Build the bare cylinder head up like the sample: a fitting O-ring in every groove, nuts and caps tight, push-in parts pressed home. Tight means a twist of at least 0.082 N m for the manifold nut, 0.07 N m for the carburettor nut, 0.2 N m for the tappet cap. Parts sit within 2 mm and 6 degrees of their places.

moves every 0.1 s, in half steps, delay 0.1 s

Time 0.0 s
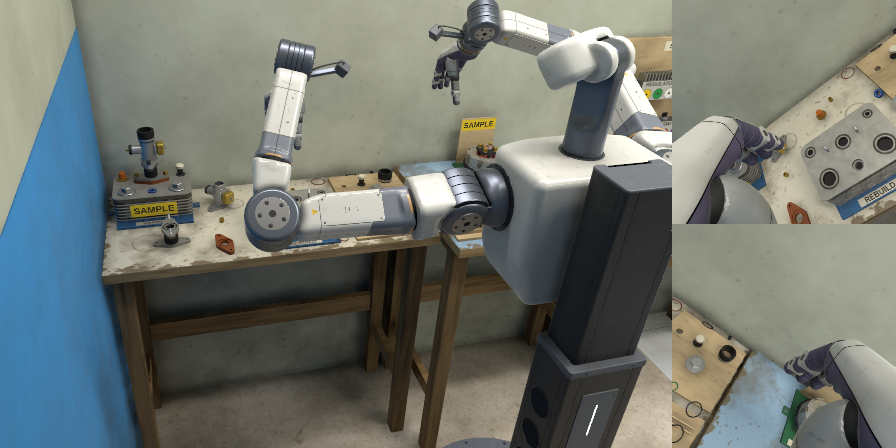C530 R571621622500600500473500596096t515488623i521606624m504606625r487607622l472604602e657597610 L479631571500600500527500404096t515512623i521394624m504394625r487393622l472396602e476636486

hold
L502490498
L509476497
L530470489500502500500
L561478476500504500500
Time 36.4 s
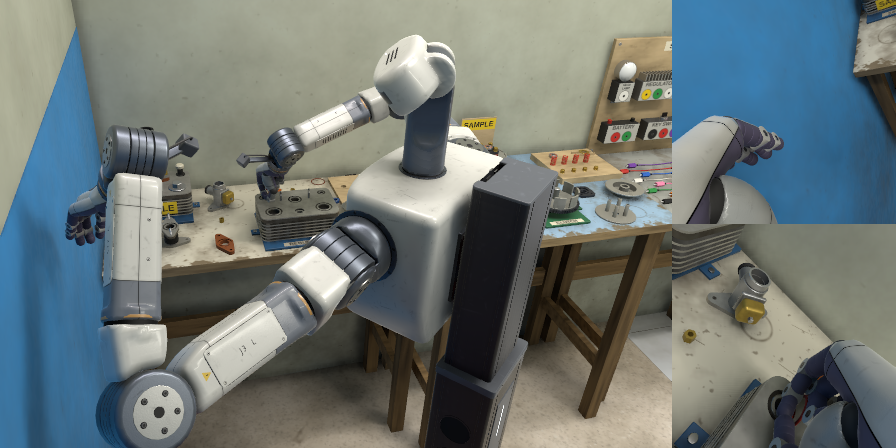C530 R460696613501600500457500590000t518540606i520551607m507544567r491542560l479541554e545623620 L420631455500600500580500440096t515512623i521394624m504394625r487393622l472396602e449640382

Ri499508500m500500503r500498504
Rt500497500i499506500m500500502l500500502
Ri499502500m500500502
Rr500501501l500500502
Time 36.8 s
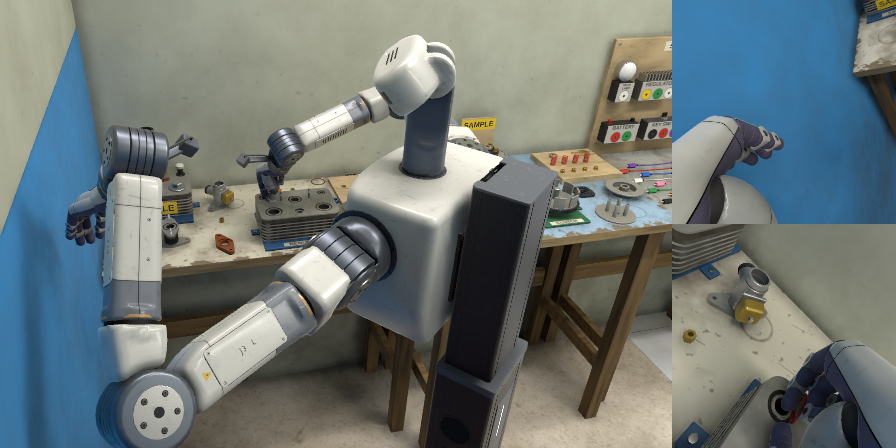C530 R460696613501600500457500590004t518533606i518562608m507544573r490540565l478540558e545623620 L420631454500600500580500440096t515512623i521394624m504394625r487393622l472396602e449640382

R500494500i500499500r500501501
R500482500
R500468500i500499500
R500462500
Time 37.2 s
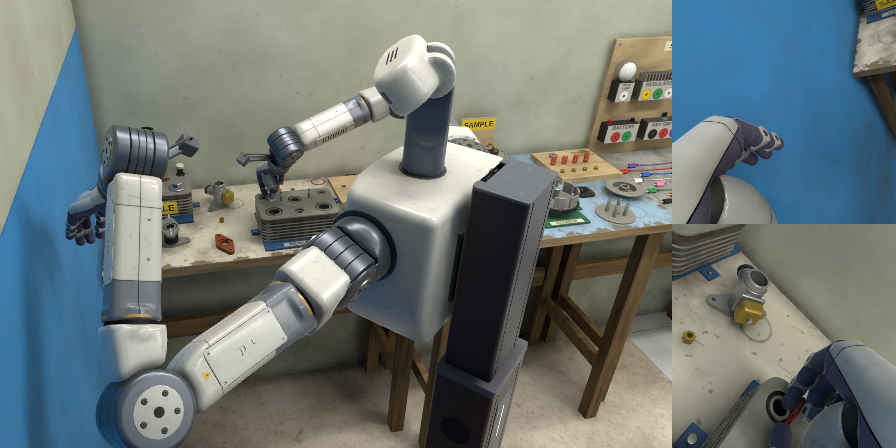C530 R460695613500600500457500590004t518533606i518561608m507544575r490540566l478540559e545622620 L420631455500600500580500440096t515512623i521394624m504394625r487393622l472396602e449640382

R502468500
R500482500
hold
hold
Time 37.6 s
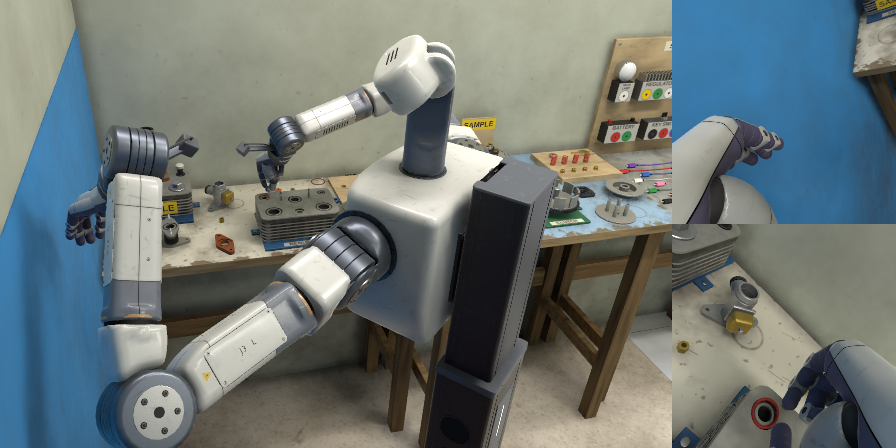C530 R460689613500600500457500590004t518533606i518561608m507544575r490540566l478540559e546620620 L420630454500600500580500440096t515512623i521394624m504394625r487393622l472396602e449640382

hold
hold
R500514500t500499500i500501500
R498526500500498502500
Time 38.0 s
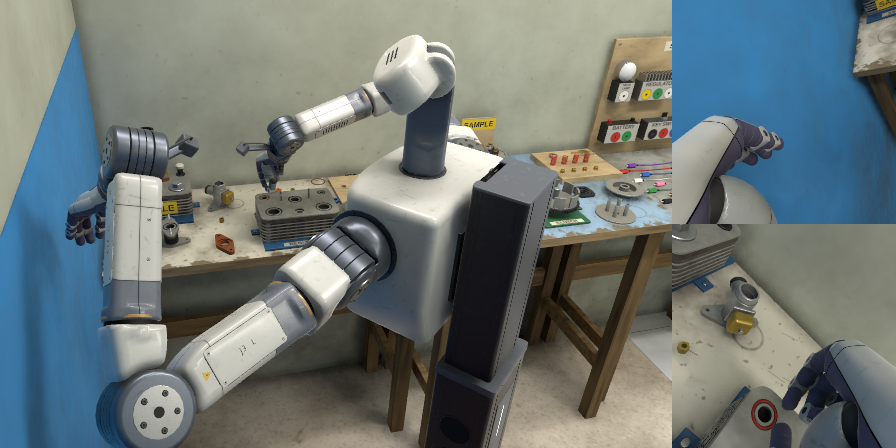C530 R460689613500600500457500590004t518533606i518561608m507544575r490540566l478540559e546620620 L420631455500600500580500440096t515512623i521394624m504394625r487393622l472396602e449640382

R498534500
R498532500e492508499
R500526500
R498516500
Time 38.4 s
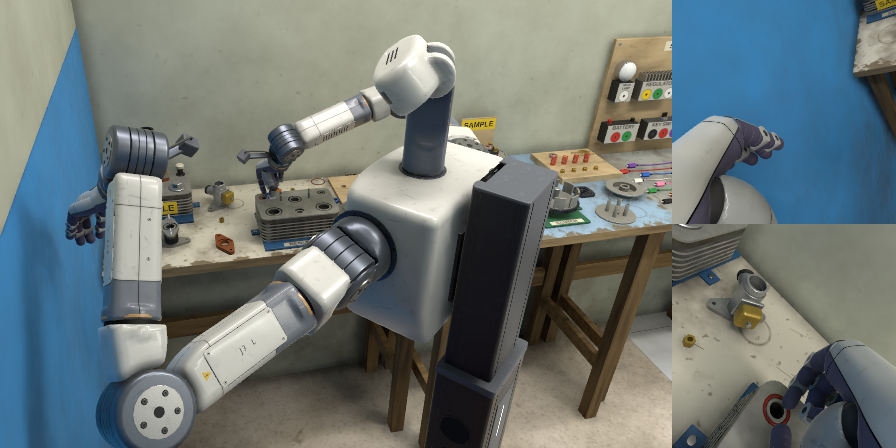C530 R460695613500600499456500590005t518532606i518562608m507544575r490540566l478540559e545622620 L420631455500600500580500440096t515512623i521394624m504394625r487393622l472396602e449640382

hold
hold
hold
Rt500505500i500495500
hold
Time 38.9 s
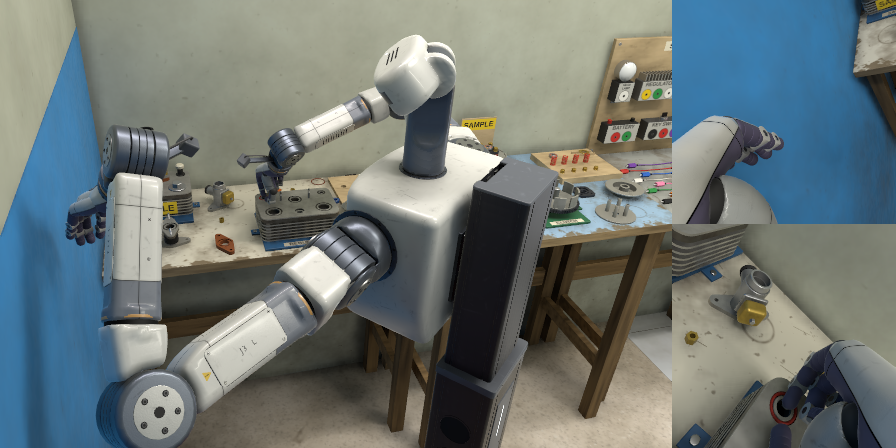C530 R459696613499600500456500590005t518532606i518562607m507544575r490540566l478540559e545623620 L420630454500600500580500440096t515512623i521394624m504394625r487393622l472396602e449640382

hold
Ri501495500
Ri501495500
Rt500496500
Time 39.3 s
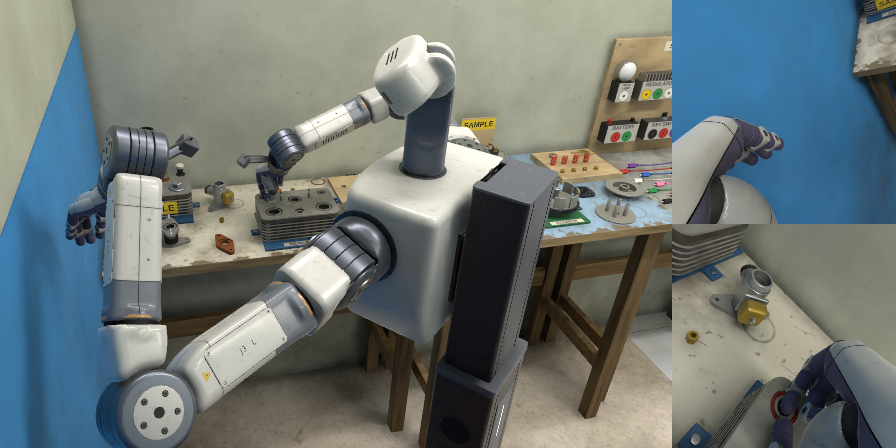C530 R459697613500600500456500590000t518537606i519556608m507544575r490540566l478540559e545623620 L420631454500600500580500440096t515512623i521394624m504394625r487393622l472396602e449640382

Rt500498500i500499499m500500499
Ri500499499m500500497r500500498l501500499
Rt500502500r500500497l501500498
Ri500498499m500500497
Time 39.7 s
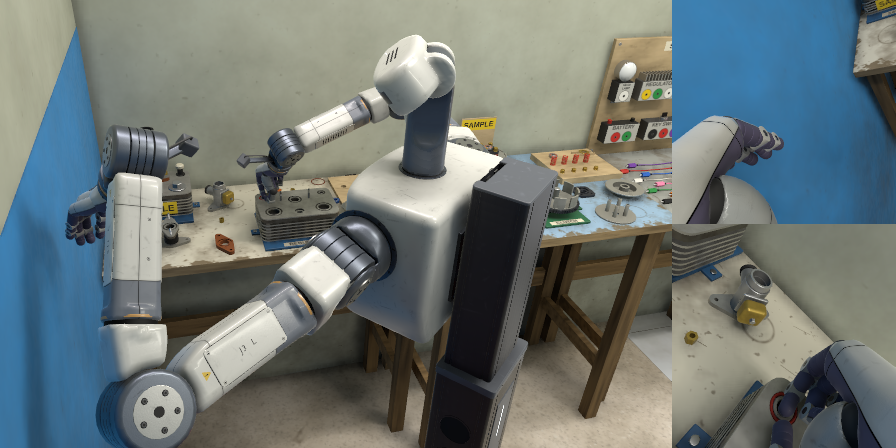C530 R459697613500600500457500590000t517536606i519555608m507544574r490540565l479540559e545623620 L420631455500600500580500440096t515512623i521394624m504394625r487393622l472396602e449640382

Rm500500497r500500498l500500498
Rr500501498l500500498
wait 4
R500498498
hold
Rt500499500i500500499m500500501r500500501l500500501
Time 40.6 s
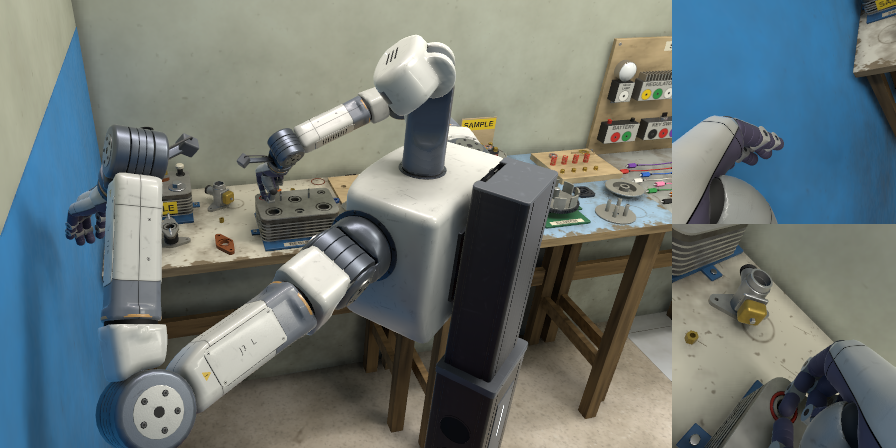C530 R459697613500600500457500590000t518537606i519555608m507544570r490541562l479540556e545623620 L420631455500600500580500440096t515512623i521394624m504394625r487393622l472396602e449640382

Rt500498500i500503500m499500502r500500502l500500502
Rt500496501i499506500m499499504l500499504
R500500500r499500502l500499503
Rm500500502r499500502l500500502
R500498502t500499500m500501501
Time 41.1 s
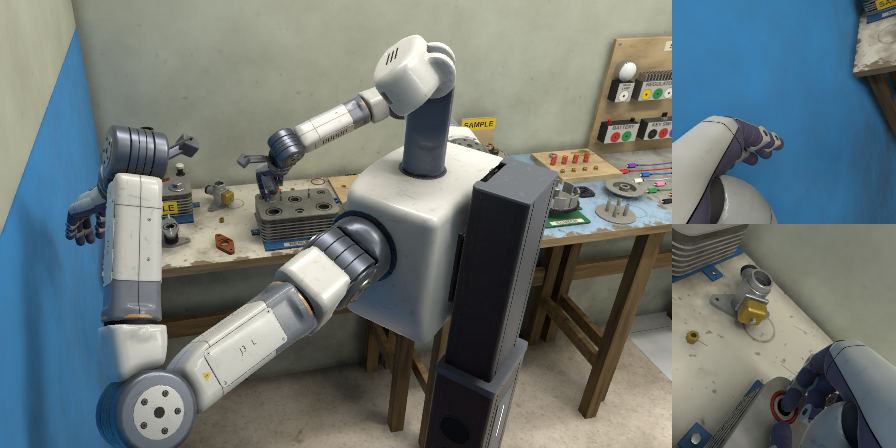C530 R459696613500600500456500590003t517534606i518560608m506543573r490541564l478539559e545623620 L420630454500600500580500440096t515512623i521394624m504394625r487393622l472396602e449640382

R500488502r500499501
R500474500
R500464500r500499501
R500462500
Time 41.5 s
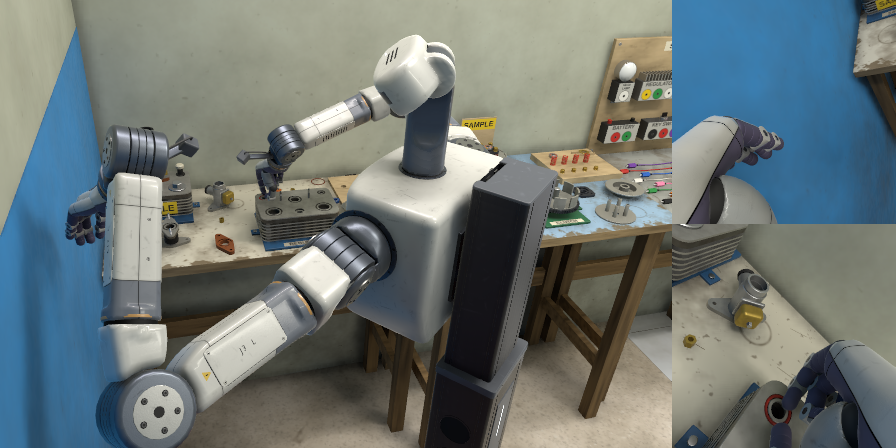C530 R459693613500600500456500590004t517533606i518561608m506544574r490540565l478539560e545622620 L420631455500600500580500440096t515512623i521394624m504394625r487393622l472396602e449640382

R500476500
R500490500
hold
hold
hold
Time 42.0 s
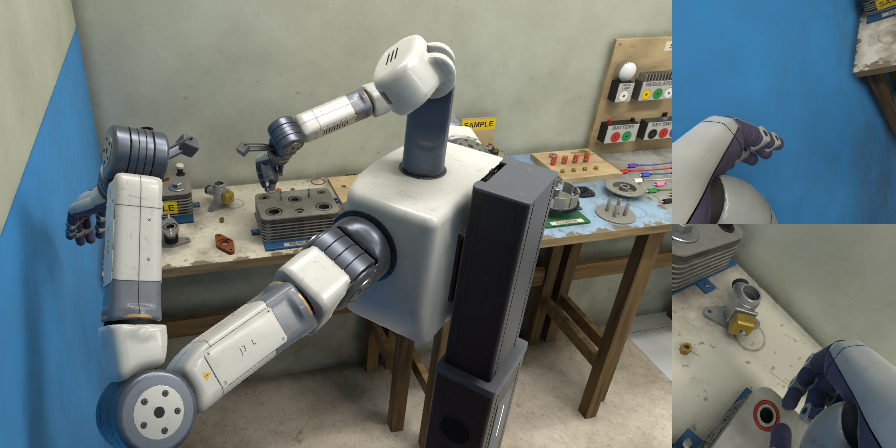C530 R459689613500600500456500590004t517533606i518561608m506544574r490540566l478539560e546620620 L420631455500600500580500440096t515512623i521394624m504394625r487393622l472396602e449640382

R502490500500496500500t500499500i500501500
R506478501500492500500
R519474507500484500500
R534480514500476500500
R551490521502466500500e585498513
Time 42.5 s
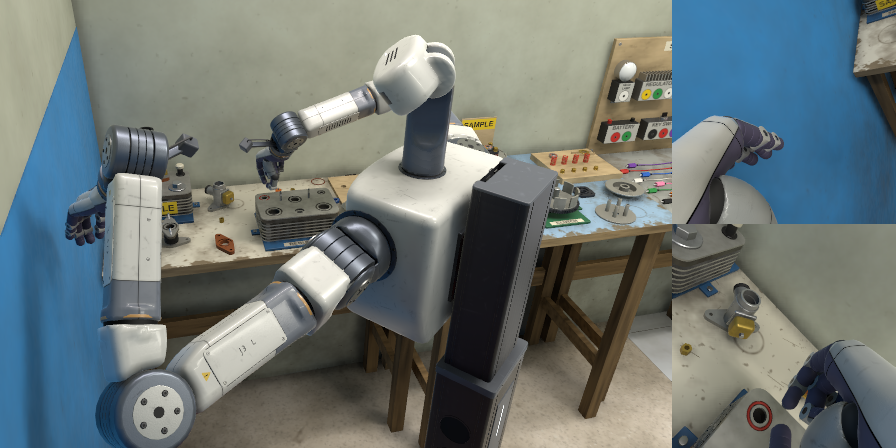C530 R461686613500600500451500587006t517532606i518562608m506544574r490540566l478539560e550619621 L420631454500600500580500440096t515512623i521394624m504394625r487393622l472396602e449640382

R561500525500462500500e600504511
R567506526500458500500
R567508526500458500500
R567512526500458500500
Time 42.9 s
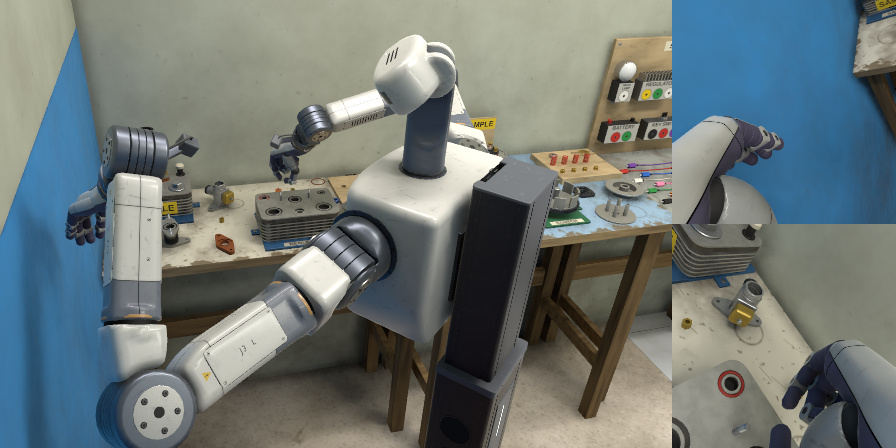C530 R474685618500600500428500569006t517532606i518562608m506544574r490540566l478539560e574621623 L420630455500600501580500440096t515512623i521394624m504394625r487393622l472396602e449640382

R567512526500458500500
R565512525500458500500
R565510525500458500500
R566510528500458500500
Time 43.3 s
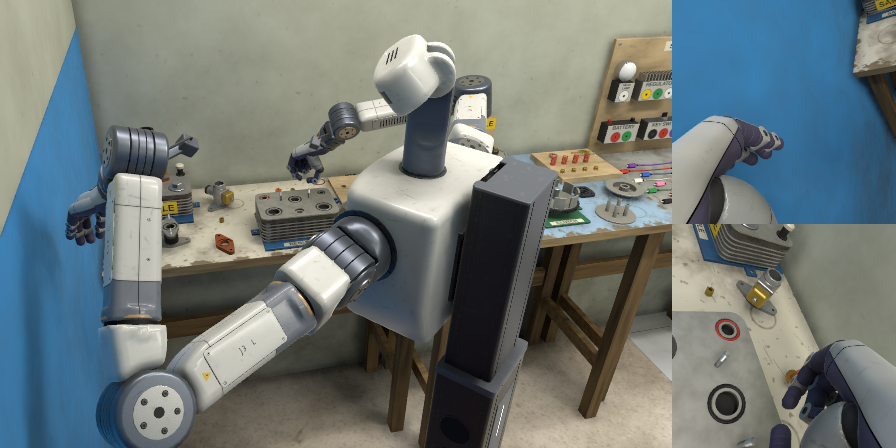C530 R487687623500600500411500546006t517532606i518562608m506544574r490540566l478539560e593626620 L420630455500600501580500440096t515512623i521394624m504394625r487393622l472396602e449640382

R566512528500458500500
R567512526500458500500
R565512525500458500500
R566512528500456500500
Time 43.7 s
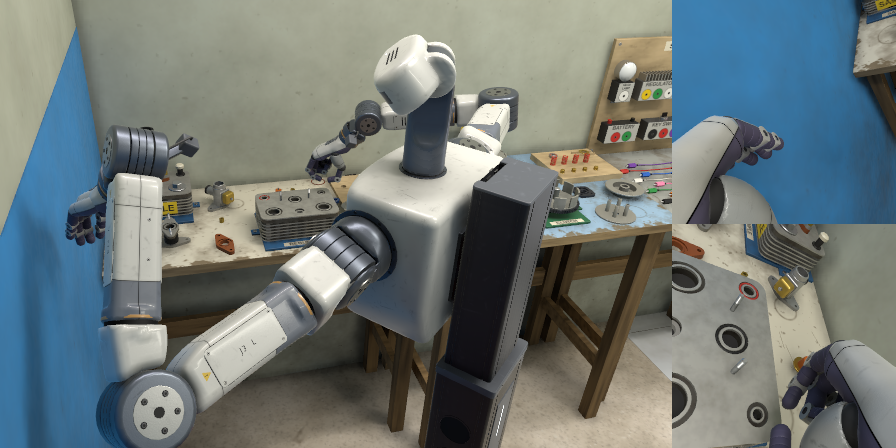C530 R499689628499600500402500522006t517532606i518562608m506544574r490540566l478539560e604630616 L420630455500600501580500440096t515512623i521394624m504394625r487393622l472396602e449640382

R567512526500456500500
R567512526502456500500
R565512525502456500500
R565512525500456498500
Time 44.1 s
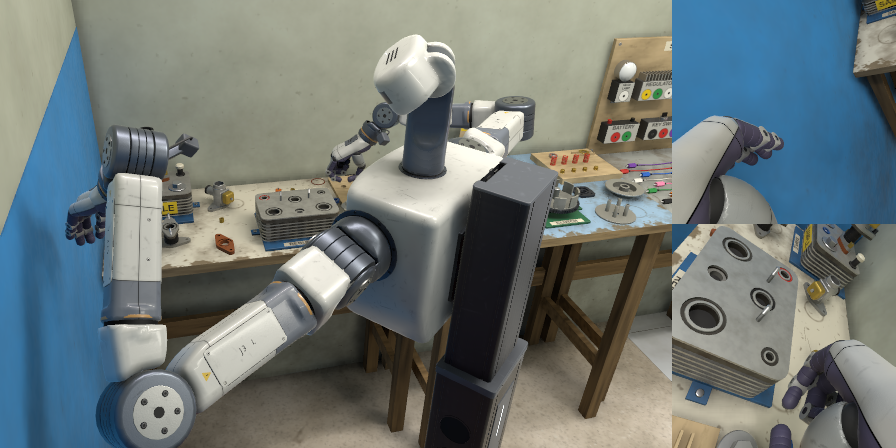C530 R513692633499600500400499492006t517532606i518562608m506544574r490540566l478539560e613633611 L420631455500600500580500440096t515512623i521394624m504394625r487393622l472396602e449640382

R565514525500458498500
R565516525500458500500
R565520525500458500500
R563526525500456498500
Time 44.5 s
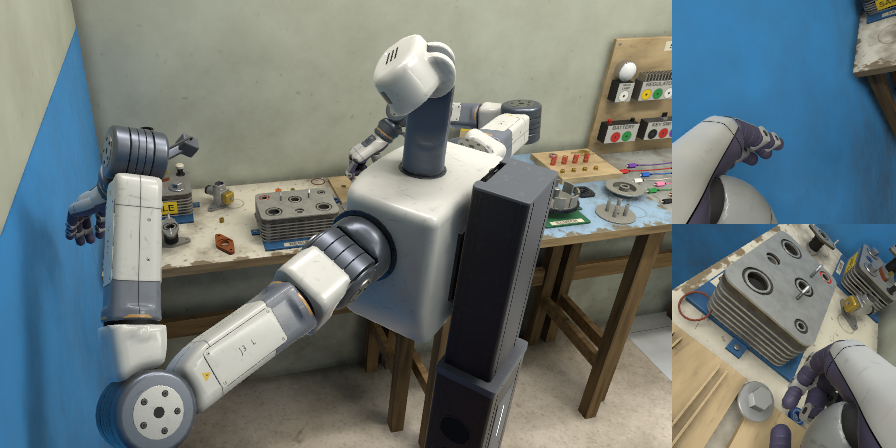C530 R526694639499600500407499464006t517532606i518562608m506544574r490540566l478539560e616634609 L420631455500600500580500440096t515512623i521394624m504394625r487393622l472396602e449640382

R555532522500458498500
R544536518500462500500
R532538514500468500500
R519534509502476500500
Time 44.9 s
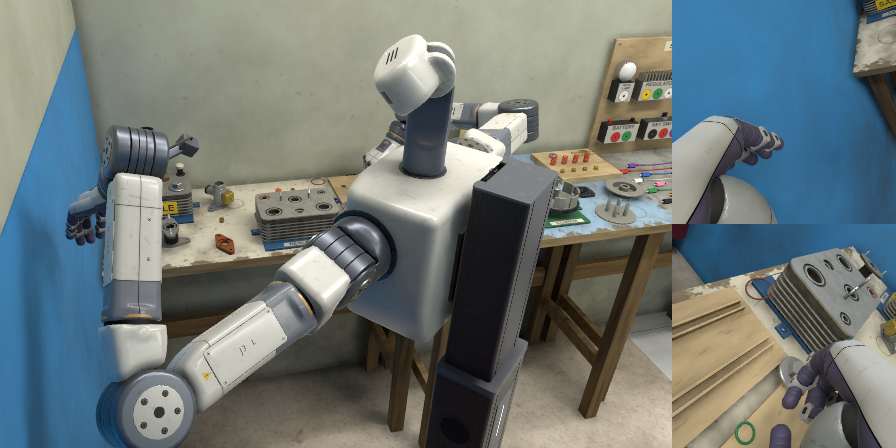C530 R537700643499600500421499439006t517532606i518562608m506544574r490540566l478539560e614633610 L420631455500600500580500440096t515512623i521394624m504394625r487393622l472396602e449640382

R510528504500484498500
R502514500500490498500
hold
hold
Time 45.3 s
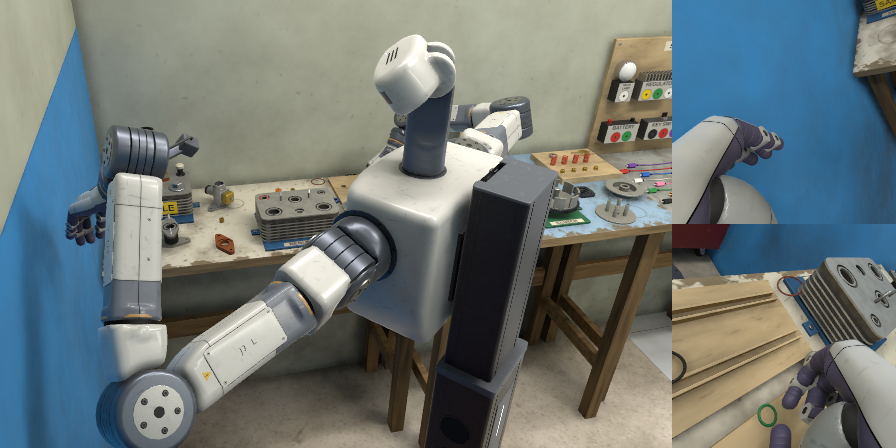C530 R540706644500600500430500429006t517532606i518562608m506544574r490540566l478539560e610633612 L420631455500600500580500440096t515512623i521394624m504394625r487393622l472396602e449640382

R498504500500496500500
R498510502500488500500
R499518504500480500500
R499524504500478500500
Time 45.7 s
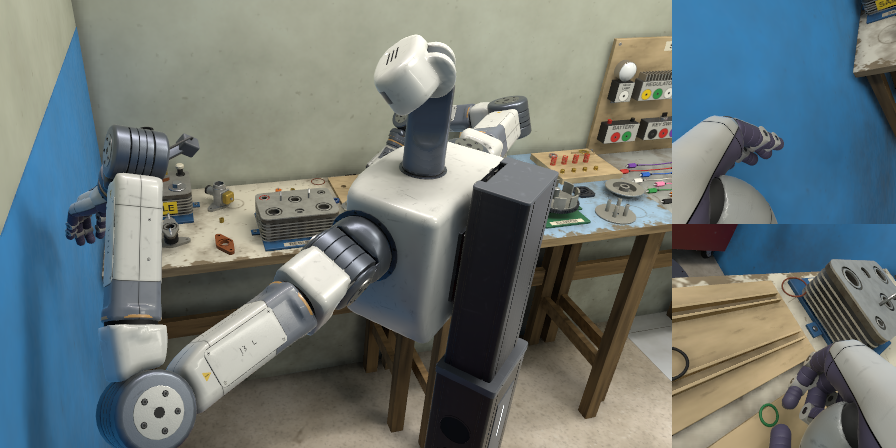C530 R540707644500600500433500426006t517532606i518562608m506544574r490540566l478539560e609633613 L420630454500600500580500440096t515512623i521394624m504394625r487393622l472396602e449640382

R500526502500482500500
R500526500500488500500
R500522500
R500516500
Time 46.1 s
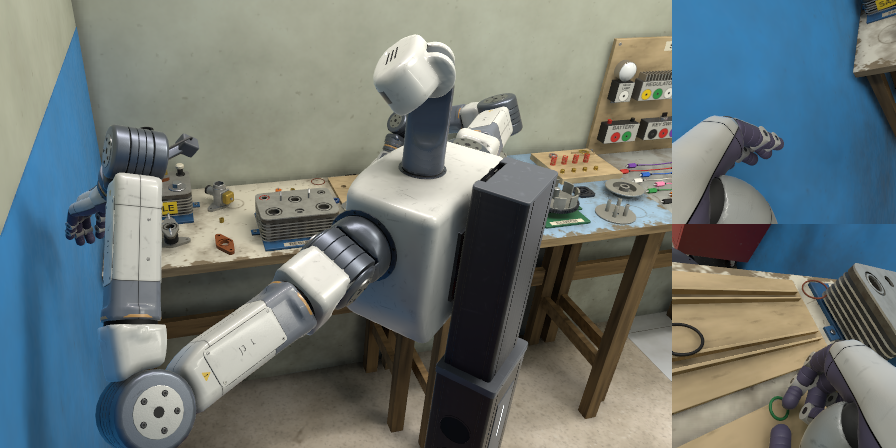C530 R539712645500600500443499418006t517532606i518562608m506544574r490540566l478539560e604633616 L420631455500600500580500440096t515512623i521394624m504394625r487393622l472396602e449640382

R500508500
hold
hold
Rt500505500i500496501
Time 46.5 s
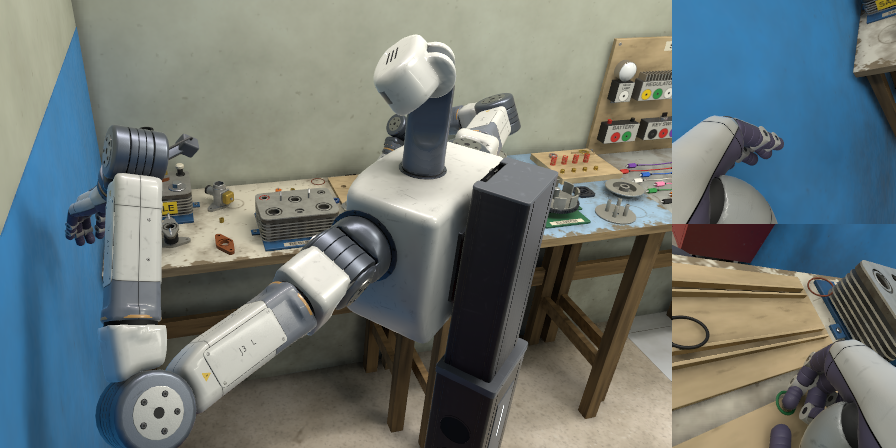C530 R539713645499600500443499418006t517532606i518561607m506544574r490540566l478539560e603633616 L420631454500600500580500440096t515512623i521394624m504394625r487393622l472396602e449640382

hold
Ri500495500
Rt500502500i501495500
R502506502i500499500
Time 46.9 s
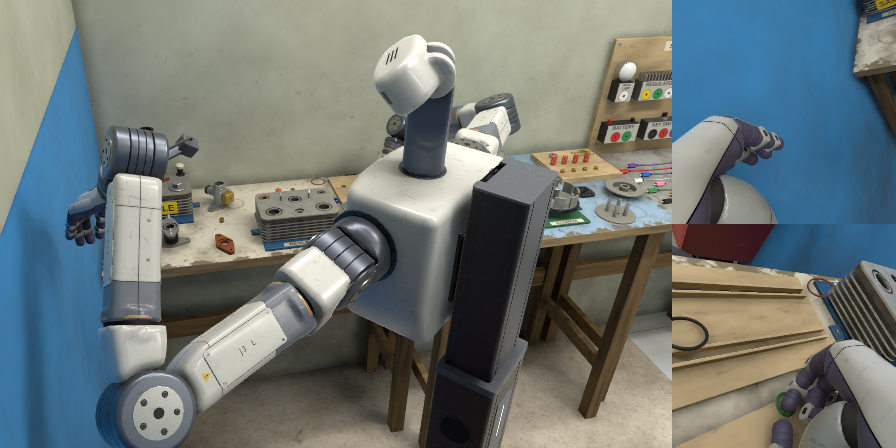C530 R539713644499600500443499418000t517536606i518558608m506544574r490540566l478539560e603633616 L420631454500600500580500440096t515512623i521394624m504394625r487393622l472396602e449640382

Rt500501500
Rt500502500i500501500
Rt500503500
Rt500504500
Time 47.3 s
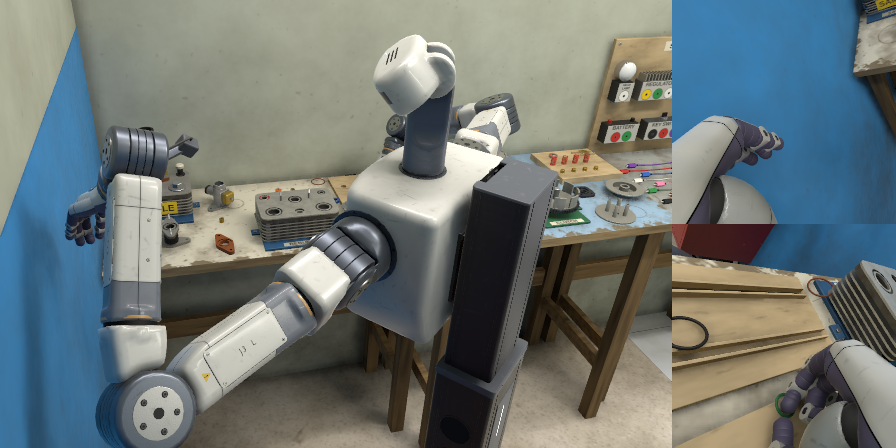C530 R539713644499600500443499418000t517538606i519558607m506544574r490540566l478539560e603633616 L420631454500600500580500440096t515512623i521394624m504394625r487393622l472396602e449640382

Rt500504500
Rt500499499
Rt500500498i500497499m500500498r500501498l501500498
Rt501502498i501496499m500500497r500500497l501500497
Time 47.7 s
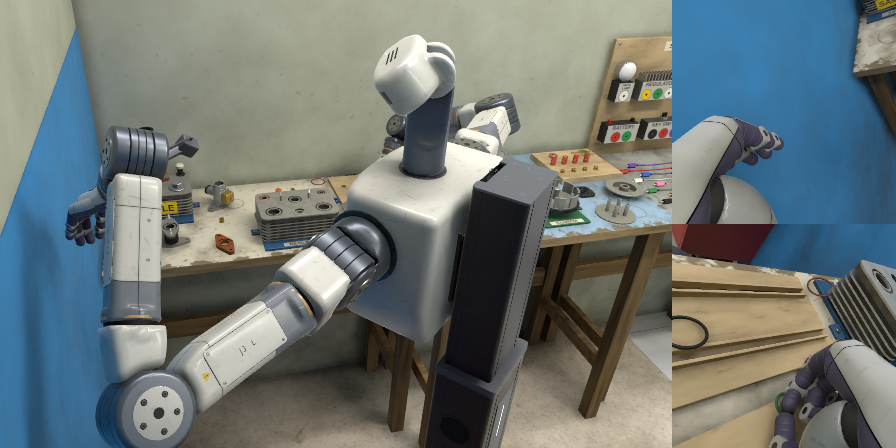C530 R539713645499600500443499418000t517541605i519558607m506544574r490540566l479539559e603633616 L420631454500600500580500440096t515512623i521394624m504394625r487393622l472396602e449640382

Rm500500497
Ri500497499m500500497r500500497l501500497
Rm500500497r500500497
Rt500502499i500497498m500500497l501500498
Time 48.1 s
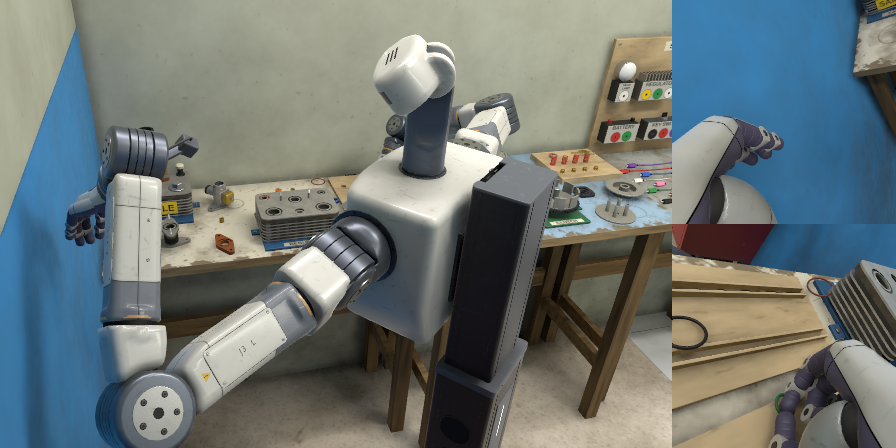C530 R539714645499600500443499418000t518543605i519555607m506544570r490540562l479539556e603633616 L420631454500600500580500440096t515512623i521394624m504394625r487393622l472396602e449640382

Rt500501500i500498500m500500497r500500497l500500498
R500500500500500500500m500500497l500500498
Rm500500497r500501498l500501498
Rt500502499
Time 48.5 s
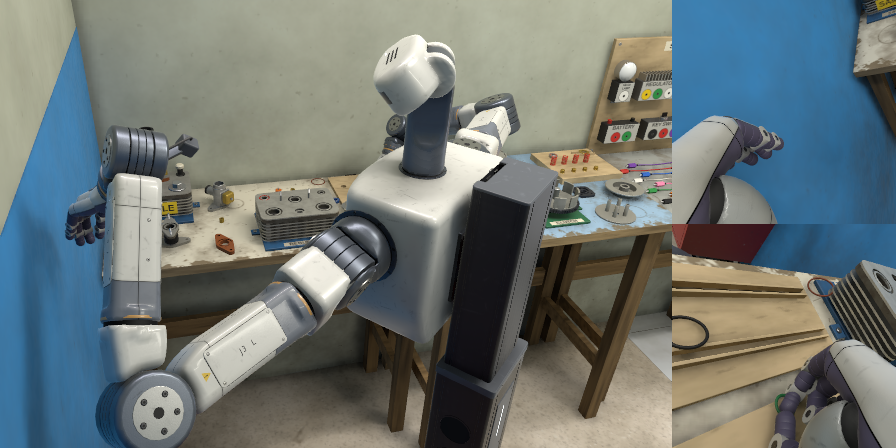C530 R539714645499600500443499418000t518543605i519555607m506544566r490540559l479539554e603633616 L420631454500600500580500440096t515512623i521394624m504394625r487393622l472396602e449640382

Rr500502499
Rl500501500
Rm500500501
R500494500i500498499
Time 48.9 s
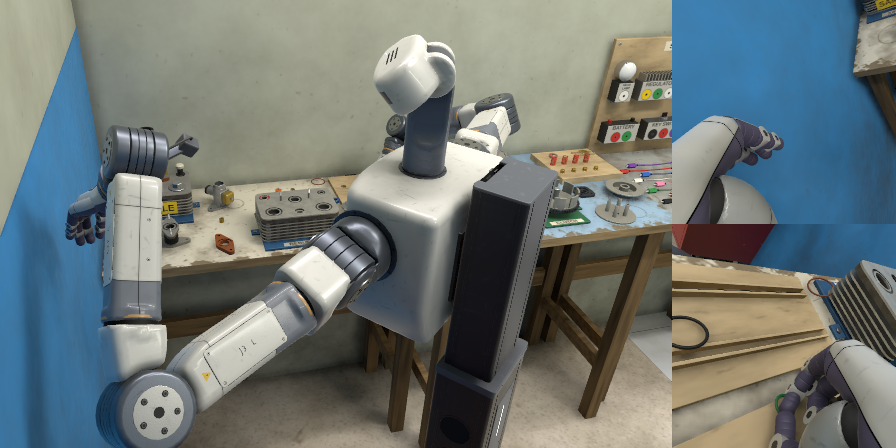C530 R539713645499600500443499418000t518543605i519555607m506544565r490542558l478541553e603633616 L420631454500600500580500440096t515512623i521394624m504394625r487393622l472396602e449640382

R500488500
R500480500
R500478500
R500476500
